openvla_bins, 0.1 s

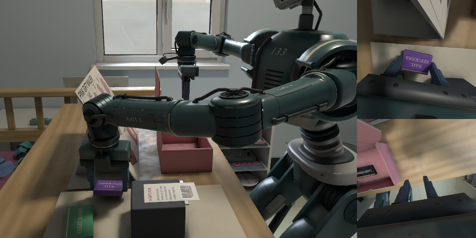R 26 -84 1257, -1 95 31, -12 -31 94, 35. L -169 162 827, -2 86 50, 100 3 -2, 69. Base. Camera 458, 2 -95 -31

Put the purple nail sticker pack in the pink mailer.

128 128 128 128 128 128 81 133 112 122 128 128 128 154 128 128 128
